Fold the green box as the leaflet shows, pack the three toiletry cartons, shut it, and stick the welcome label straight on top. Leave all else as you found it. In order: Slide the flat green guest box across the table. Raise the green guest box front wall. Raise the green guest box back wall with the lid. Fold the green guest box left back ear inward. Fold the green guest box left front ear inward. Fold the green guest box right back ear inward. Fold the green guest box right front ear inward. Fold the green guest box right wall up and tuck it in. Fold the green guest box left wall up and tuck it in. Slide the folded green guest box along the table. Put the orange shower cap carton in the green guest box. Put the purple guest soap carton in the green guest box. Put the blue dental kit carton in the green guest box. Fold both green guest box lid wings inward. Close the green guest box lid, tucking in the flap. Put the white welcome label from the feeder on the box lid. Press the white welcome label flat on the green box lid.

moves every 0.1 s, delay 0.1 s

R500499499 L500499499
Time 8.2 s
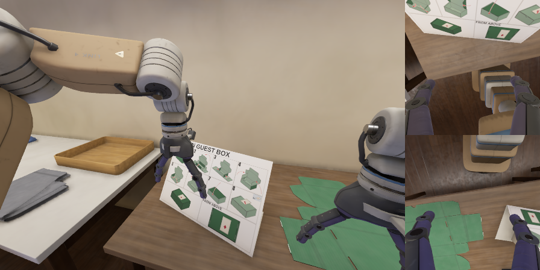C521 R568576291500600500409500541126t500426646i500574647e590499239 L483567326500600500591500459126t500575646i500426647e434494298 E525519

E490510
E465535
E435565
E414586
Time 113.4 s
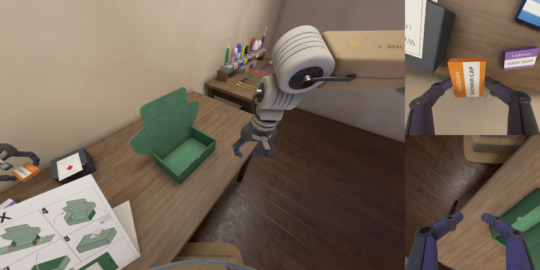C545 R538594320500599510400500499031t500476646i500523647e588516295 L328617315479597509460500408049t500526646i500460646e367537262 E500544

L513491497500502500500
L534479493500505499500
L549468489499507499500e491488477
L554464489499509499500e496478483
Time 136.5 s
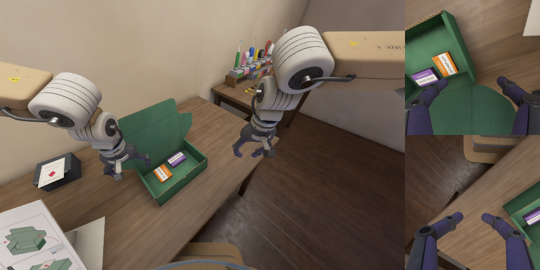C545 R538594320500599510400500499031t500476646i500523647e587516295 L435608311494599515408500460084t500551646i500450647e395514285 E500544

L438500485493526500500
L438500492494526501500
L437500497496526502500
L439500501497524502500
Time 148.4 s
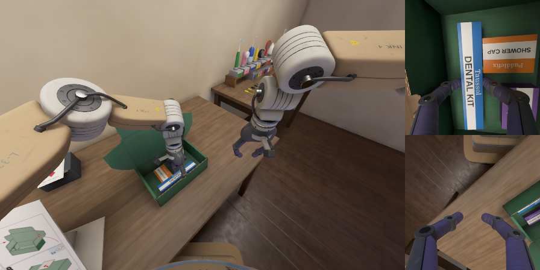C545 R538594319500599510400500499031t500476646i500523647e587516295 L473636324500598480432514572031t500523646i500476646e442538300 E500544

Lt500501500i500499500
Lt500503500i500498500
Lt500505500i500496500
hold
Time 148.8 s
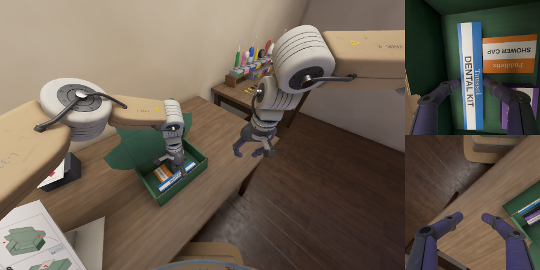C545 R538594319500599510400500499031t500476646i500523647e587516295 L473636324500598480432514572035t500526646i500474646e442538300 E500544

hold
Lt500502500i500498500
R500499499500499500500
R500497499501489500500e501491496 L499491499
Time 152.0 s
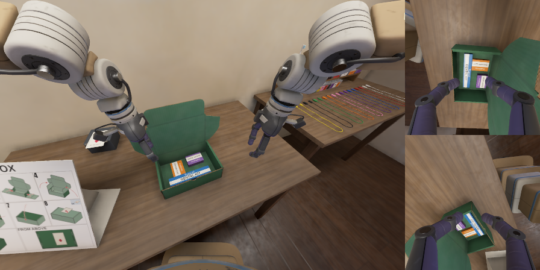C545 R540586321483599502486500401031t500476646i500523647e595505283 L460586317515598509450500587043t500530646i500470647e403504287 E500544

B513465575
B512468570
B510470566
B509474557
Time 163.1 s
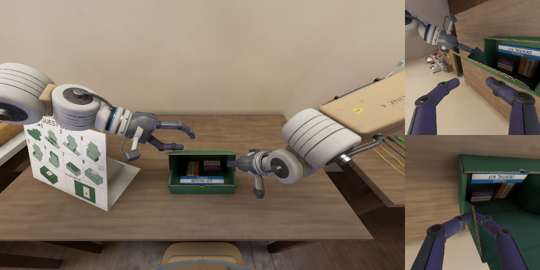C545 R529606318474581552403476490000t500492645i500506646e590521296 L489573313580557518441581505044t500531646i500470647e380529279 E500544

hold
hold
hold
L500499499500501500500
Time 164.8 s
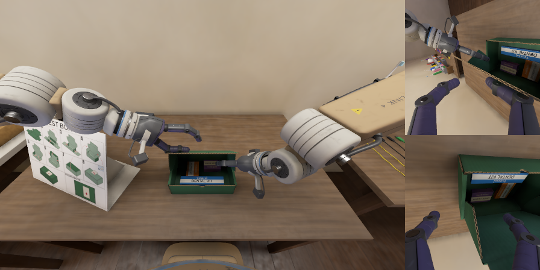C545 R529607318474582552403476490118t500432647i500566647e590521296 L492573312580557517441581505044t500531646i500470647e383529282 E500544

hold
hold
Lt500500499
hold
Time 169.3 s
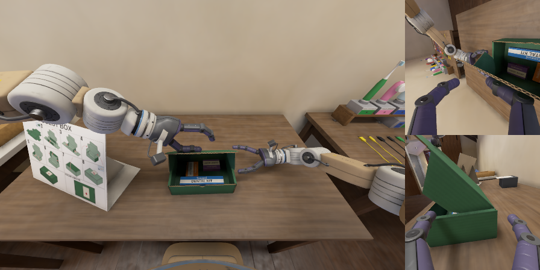C545 R536621335400510502503516599125t500429646i500570647e610576280 L503574313580558518441581504044t500531646i500470647e393528289 E500544

R476500496 L539498497500499500500e539496516
R485500495 L523498498t500501500e524499509
R494500494 L509499499500499499500e510502504
R499503495
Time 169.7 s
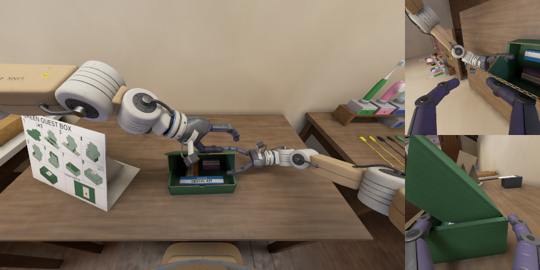C545 R527622334400509502503516599125t500429646i500570647e607579280 L517573313579558519440580503045t500531645i500470647e407525295 E500544

R499504497 L499500497499499499500t500500501
R499503498 L499507492493494495500
L499514485487490491500
L499520484482487491500
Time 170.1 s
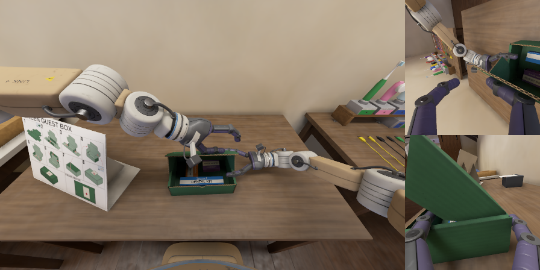C545 R526623333400509502503516599125t500428646i500570647e607579280 L518575312580556520443582498045t500531646i500470647e407528296 E500544

L501521488481487493500
Rt500501501 L502520493480487495500
L502520496479486495500e501518503
Rt500502501 L501519499479486495500t500503501
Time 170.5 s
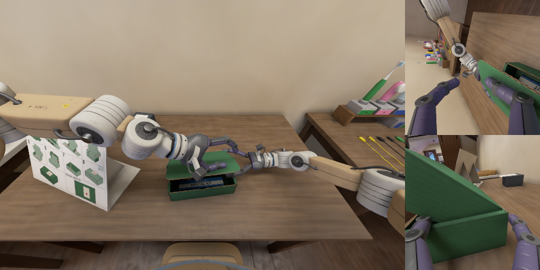C545 R526623333400510502503517599126t500428646i500570647e607579280 L518583307582553520455583466042t500529646i500470647e406538297 E500544

L501520502481487495500
Rt500503501 L502523504484490496500t500508502
Rt500503501 L504525507488493497500t500510502
L504525511492494498500t500511502
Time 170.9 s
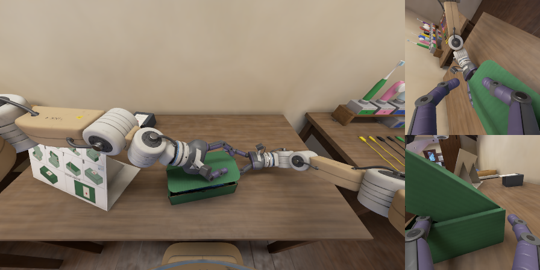C545 R526623333401510502504517599126t500427646i500570647e607579280 L519590308582553520469572438038t500524645i500470647e406545297 E500544

Rt500503501 L504523515495496498500t500512503
Rt500503501 L503520519497497499500t500511502
L502515520498497499500
Rt500503500 L500508514499498500500t500503500
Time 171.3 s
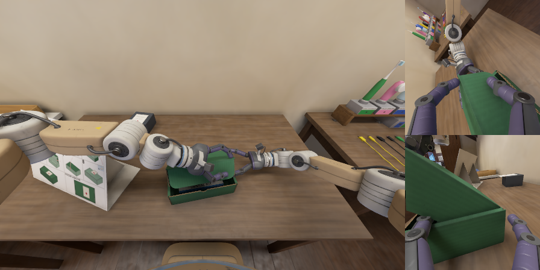C545 R526623333400510502504517599125t500429646i500570647e607579280 L520600313583553520475566429048t500534647i500470647e407553297 E500544

Rt500502500 L499503506t500496499i500504499
L499500502501500500500t500488498i500511498
Lt500483496i500519495
Rt500499500 Lt500483496i500522494
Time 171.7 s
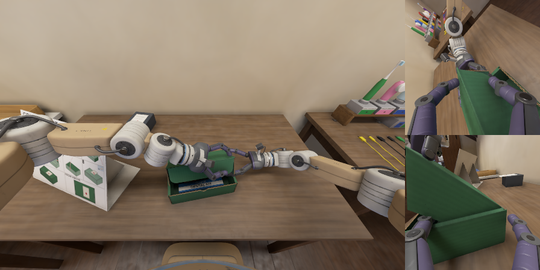C545 R526623333400510502504517598122t500431647i500570647e607579280 L521602317582553520476564427048t500535646i500470646e408554297 E500544

Lt500488497i500519495
Rt500499500 Lt500495499i500513497
Rt500499500 Lt500499500i500509498
R499501499502498500500 Lt500501501i500506499
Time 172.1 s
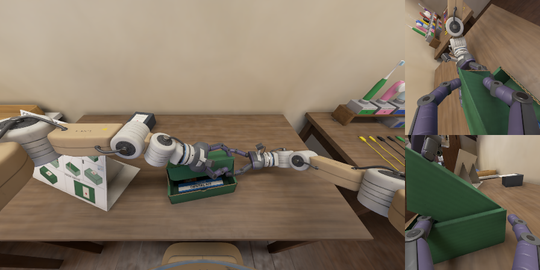C545 R526623333400510502504517598123t500430646i500570647e607579280 L521602317583553520477565428035t500526645i500474646e408555297 E500544

R496501501502492499500t500499499 L498500499500498501500i500504499e501496501
R494501502502486497500 L498501499500497501500t500501500i500503499
R496498502502484494500 L497501499501496500500t500501500i500503499
R502494501503486491500 L497501499501496500500t500502500i500502499
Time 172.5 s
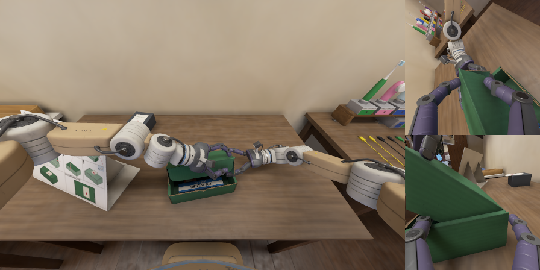C545 R525623333401511491493517598125t500428645i500570647e600577286 L521602317582553522478565427038t500528646i500473646e408554297 E500544

R505492501504487488500 L497501499501496501500i500503500
R505493501504488486500t500501501 L498501499500496501500i500503500
R504494501504488486500 L498501499500496500500
R503494500504489486500e482479512 L497501499501496500500i500503499
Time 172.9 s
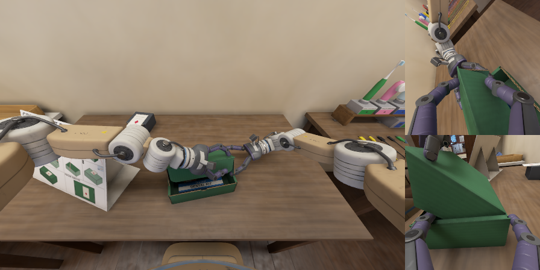C545 R526622334407527475478516596125t500428645i500570647e592568294 L520602316580553527483565426042t500529646i500470647e408555297 E500544

R503494500504489486500e481479511 L497501499501495501500
R503495499504490488500e480484509 L498500499501496501500
R502496499503493492500e486492505 L498500499
Re492498502 L498500500500499500500i500503500
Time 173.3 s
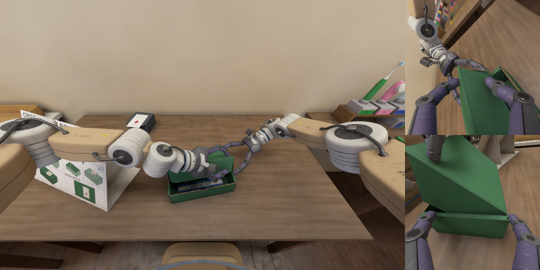C545 R528621334419545463467516593124t500429646i500570647e585559298 L520603316579553532487565425043t500530646i500470647e409556297 E500544

hold
R499498498
L499501499t500501500
L497508498
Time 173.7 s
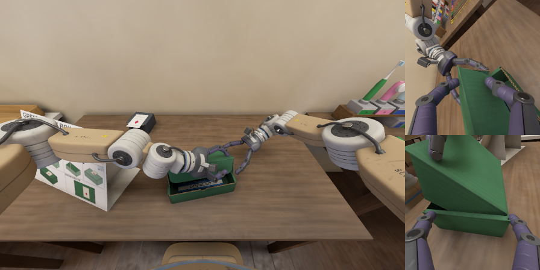C545 R528621334421548461464516592125t500429646i500570647e584558299 L520603316578553533488564424043t500530646i500470647e409556297 E500544

L496515497501499501500
L497518496
L499519495
L500517493
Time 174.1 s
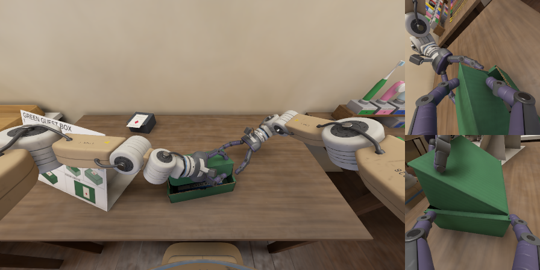C545 R528621334421548462465516592125t500429646i500571647e584558299 L519608315578553534489565425045t500532646i500470647e408560295 E500544

L500513491499499500500t500498500
L499508490493495497500t500496500i500506499e499508497
L499503489486491494500t500494499i500512497
L500502490483489493500t500492499i500518496
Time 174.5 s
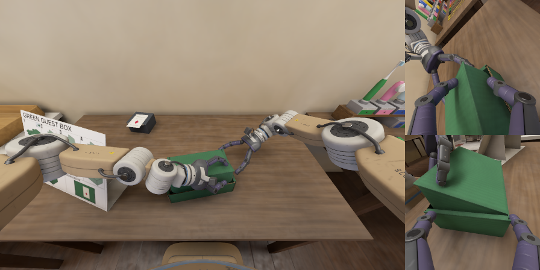C545 R528621334421548461465516592125t500429646i500571647e584558299 L520613312578553534493562422049t500533646i500467647e409566294 E500544

L501504492483489493500
L502508493488492495500t500498500i500509498
L502513493492495497500i500503500
L501515494t500502500i500499500
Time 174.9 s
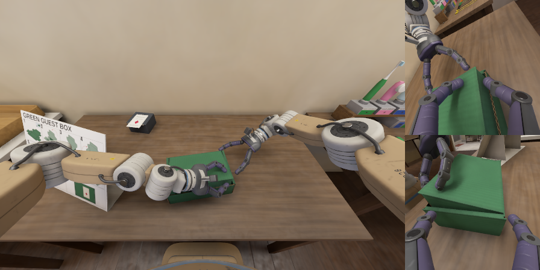C545 R528621334421548461464516592125t500429646i500571647e584558299 L520615309578553534510543410032t500526645i500478645e409570292 E500544

L501516496t500504500i500491501
L500515497500500500500i500490501
Li500491501
Li500494501
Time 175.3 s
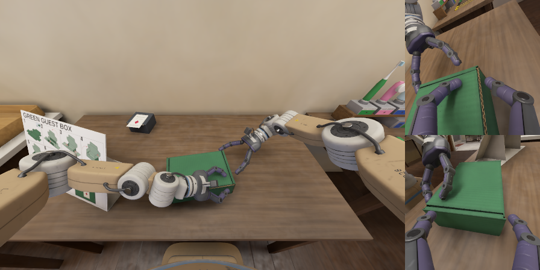C545 R528621334421548462465516592125t500429646i500571647e584558299 L521622307578553533512540409042t500530646i500471646e409576290 E500544

L500499500
L500499499i500501500
Li500503500
hold
R500498497 L499501499i500504499
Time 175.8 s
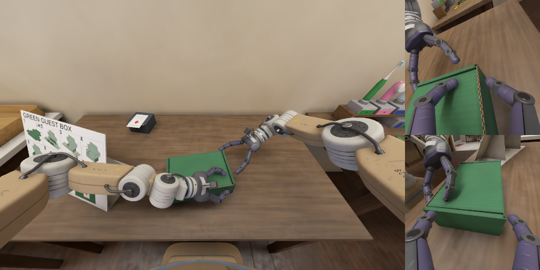C545 R528621334421548461465516592125t500429646i500571647e584558299 L521623307578553534512540409047t500530646i500467647e409576289 E500544

L499503499i500504499
R500498497 Li500504499
Li500505499
hold
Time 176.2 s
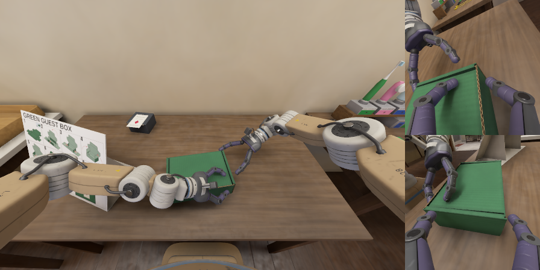C545 R528621334421548462465516592125t500429646i500571647e584558299 L521623307578553534512540409047t500530646i500467647e409577289 E500544

Li500506500
hold
Li500507499
R500498497 Li500507499
R500498496 Li500508499
hold
Li500508499
hold
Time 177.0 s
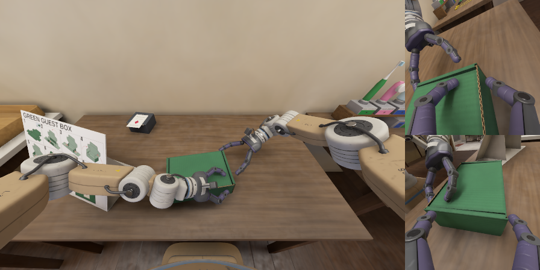C545 R528621333421548462465516592125t500429646i500571647e585557299 L520623307578552534512540409046t500530646i500468647e409577289 E500544

Li500509499
R504494500500501501500t500509500i500491500 L498495498t500492500i500513499
R515482505501502501500t500512500i500488500 L494478496t500489501
R524474511505505502500t500511500i500489500 L484463496499502502500t500497500i500502499
R524475513510510505500t500507500i500489500 L466461498499505504500t500491497i500513496e472455507
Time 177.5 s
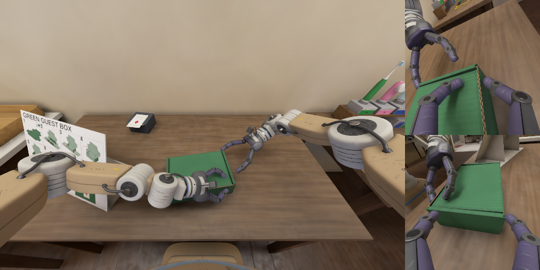C545 R531618335420547463466515593110t500437647i500563647e587556298 L519619307578553534512540409030t500524646i500477646e408575289 E500544

R520479513515515508500t500505500i500489500 L451466500499507506500t500497500i500501501e459448499
R515483513518518508500t500504500i500489500 L442471501498508508500t500494499i500508499
R511487513520518506500t500505500i500489500 L440474501498508508500t500487496i500517493
R509490512520518503500t500507500i500489500 L439475501498509508500t500499500i500503500
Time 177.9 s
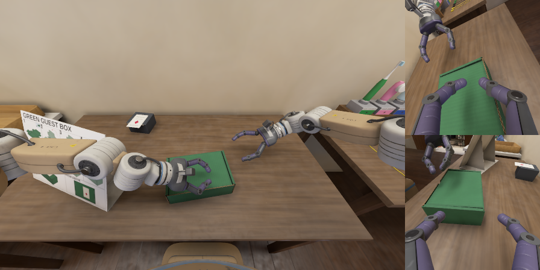C545 R539610342411544488484494599089t500445647i500550647e607551291 L501606306576559526501539408019t500518645i500482646e392556289 E500544

R508491512520519501500t500508500i500488500 L439476502498509508500t500504502i500494502
R507492512520519500500t500508500i500488500 L440476502499509508500i500489505
R507493513521520498500t500508500i500488500 L449479501499508507500
R506495513521521495500t500508500i500488500e516504481 L470487500
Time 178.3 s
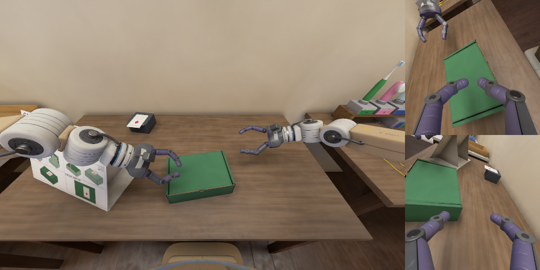C545 R543606349412540525510465593067t500453647i500537647e622552279 L476596307572568517486537408017t500518646i500484646e375543276 E500544

R505497513519520493500t500507500i500493500e508504490 L491495500499502502500e499492499
R505500514519520492500t500511500i500494500 L499498500
R504502514518521490500t500512500i500496500
R503503514517521487500t500512500
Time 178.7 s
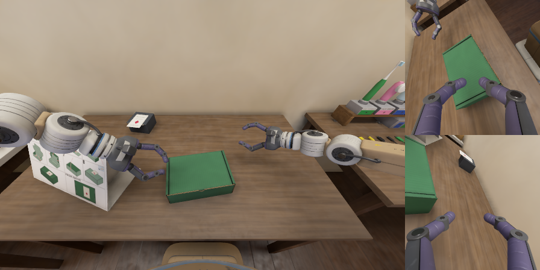C545 R546605356428535559530439573047t500463647i500527647e627555273 L469593307570571513481535408020t500519646i500482647e371539272 E500544

R501503515516521485500t500505499i500490498
R501504516514522484500t500503500i500499500
R501505516512522482500t500502500e472520522
R500505516511522481500t500502500e464519526
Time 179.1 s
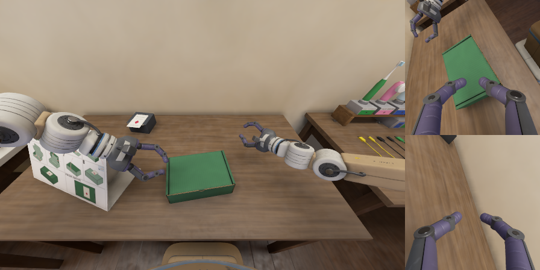C545 R548606363457530585534418546030t500474646i500520646e623562276 L469593307570571512481535408020t500519646i500482647e372539272 E500544

R500504514508520483500e463520523
R499502507504512490500e475513514
hold
hold
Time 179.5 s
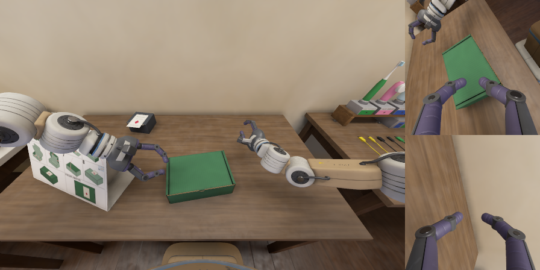C545 R549608369486527595524408530031t500475646i500523647e611568284 L469593307570571512481535408020t500519646i500482647e372538271 E500544

hold
hold
R500499499
R500500500
L501498500
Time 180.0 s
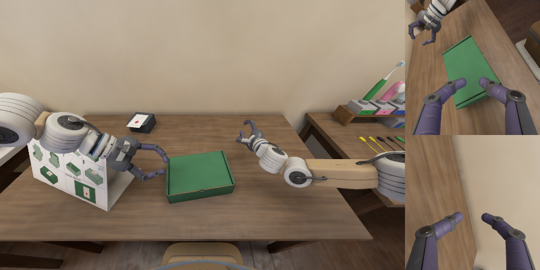C545 R549608369487527595524407529031t500475646i500523647e610568284 L469593307570571512481535408020t500519646i500482647e372539271 E500544

hold
hold
hold
B500501502
B501507511
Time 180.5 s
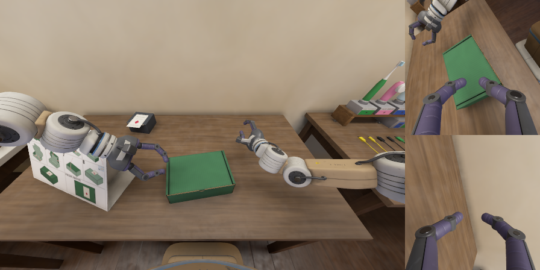C545 R549609370487527595524407529031t500475646i500523647e610568285 L469593308570571512481535408020t500519646i500482647e372538272 E500544

B503515525
R498498499 B505524539
B506532552
B506539562
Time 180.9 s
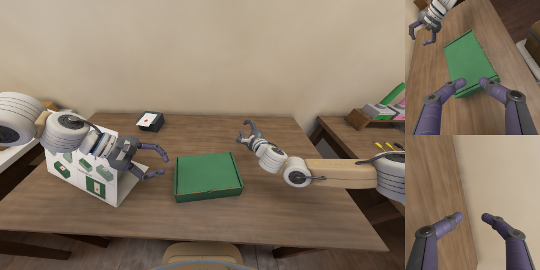C545 R548609370486527595524407529031t500475646i500523647e609568285 L468593308569571513481535408020t500519646i500482647e371538272 E500544

B507544570
B507547575
B507547576
B507546575
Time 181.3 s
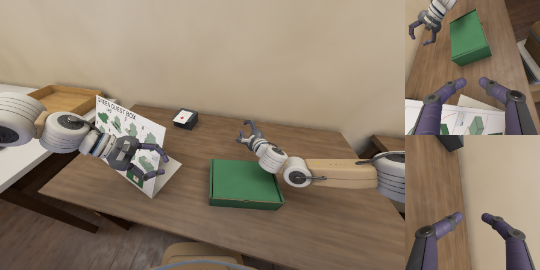C545 R549608369486527595524407529031t500475646i500523647e610568284 L469593307570571512481535408020t500519646i500482647e372538271 E500544

B507542568
B506537559
B505531549
B504522535
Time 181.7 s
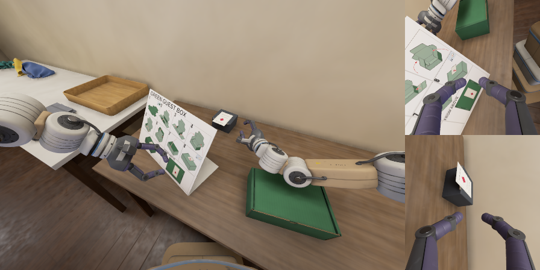C545 R549608369487527595524407529031t500475646i500523647e611568284 L469593307570571512481535408020t500519646i500482647e372538271 E500544

B502513522
hold
hold
hold
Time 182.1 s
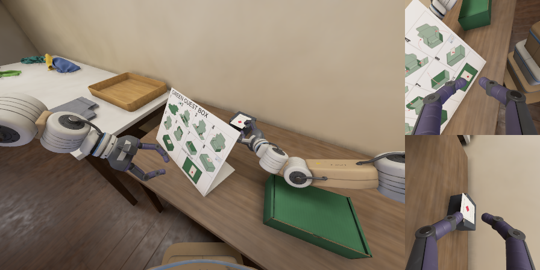C545 R550608369487527595524407529031t500475646i500523647e612568284 L469593307570571512481535408020t500519646i500482647e373538272 E500544

hold
hold
hold
hold
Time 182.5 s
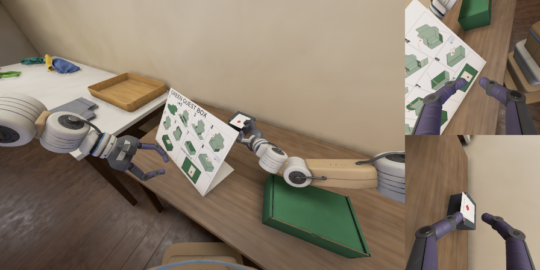C545 R549609370487527595524407529031t500475646i500523647e610568284 L469593308570571512481535408020t500519646i500482647e372538272 E500544

R495513511
R490527525500501500500
R490532533
R493528535500501500500
